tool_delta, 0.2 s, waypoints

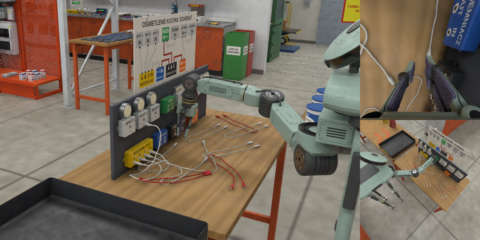R 35 653 1736, -13 99 8, -94 -14 30, 22. Base. Camera 729, 1 32 95, 100 -3 0

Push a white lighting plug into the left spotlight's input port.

R515519511496501511500 B500500500
